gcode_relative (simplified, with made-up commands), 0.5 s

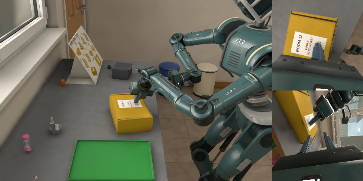R 442 -53 149, 95 21 -24, 23 6 97, 40. L 547 -3 93, 25 -40 -88, -96 -23 -16, 0. Base. Camera 580 1162 761, -2 -89 -46, -100 0 4

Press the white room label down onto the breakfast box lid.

T2 G91 G1 X-8.4 Y19.4 Z44.0 A-0.2 B-0.1 C0.1 S11.0
